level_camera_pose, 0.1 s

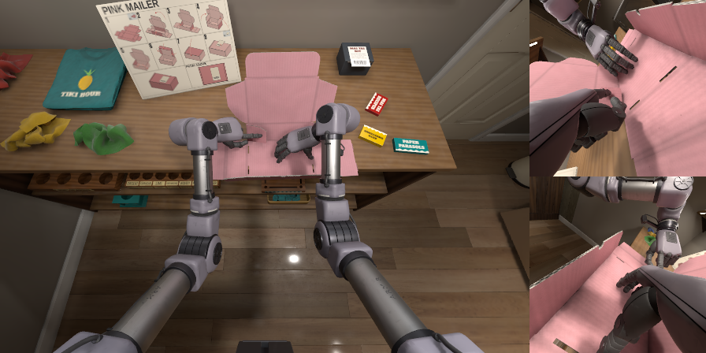R 108 650 327, -3 100 -2, -100 -3 -5, 96, tips 15 -16 121, 26 105 124, 5 107 125, -16 106 122, -40 102 103. L -109 639 399, -1 92 40, -97 9 -23, 0, tips 42 -84 85, 30 -140 101, 5 -40 64, -11 -37 58, -27 -36 55. Base. Head 0 69. Camera 1526, 0 93 36, 100 0 0
R527663332497600498400497495096t500500500i500500500m500500500r500500500l500500500 L473660350499592540403509477000t500500500i500500500m500500500r500500500l500500500 B500500500 E500500

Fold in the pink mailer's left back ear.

R527665331502600497400501497096t500503502m500499501 L470659347498592540403509476000t500501500i501496495m500501501
